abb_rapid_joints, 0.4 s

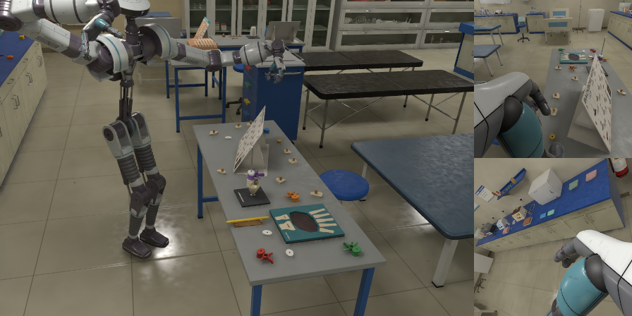R joints 39 126 -2 128 -103 94 7, 427 -594 817, 85 -39 -35, -51 -74 -43, 119, tips 21 -14 152, 30 130 154, 6 130 155. L joints 38 63 3 64 98 -99 -33, 567 682 363, -22 -42 -88, -88 47 -1, 33, tips 23 -21 137, 24 -94 139, 9 -54 93. Torso joints 562. Base. Camera 1662 -1792 1210, -42 78 -46, 87 49 3
T_ROB_R: MoveAbsJ [39.1,126.0,-2.4,128.0,-103.4,94.1,7.0], vmax, fine, tool0;
T_ROB_R: g_MoveTo 119.0;
T_ROB_R: Set_thumb [21.3,-13.6,151.9];
T_ROB_R: Set_index [30.0,129.6,153.6];
T_ROB_R: Set_middle [5.7,130.2,154.5];
T_ROB_L: MoveAbsJ [37.6,62.6,2.7,63.9,98.0,-98.8,-33.1], vmax, fine, tool0;
T_ROB_L: g_MoveTo 32.9;
T_ROB_L: Set_thumb [23.4,-20.9,137.2];
T_ROB_L: Set_index [23.7,-94.2,138.5];
T_ROB_L: Set_middle [8.5,-54.3,92.9];
Set_torso [561.5];
Set_base [0.0,0.0,0.0];

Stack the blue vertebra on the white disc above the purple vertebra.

T_ROB_R: MoveAbsJ [39.0,126.0,-2.4,127.9,-103.4,94.1,7.0], vmax, fine, tool0;
T_ROB_L: MoveAbsJ [37.7,62.6,2.6,63.9,98.0,-98.8,-33.1], vmax, fine, tool0;
T_ROB_L: g_MoveTo 32.8;
T_ROB_L: Set_thumb [23.3,-21.0,137.2];
T_ROB_L: Set_index [23.3,-94.2,138.5];
T_ROB_L: Set_middle [8.5,-54.0,92.6];
Set_base [-10.1,25.0,-0.7];
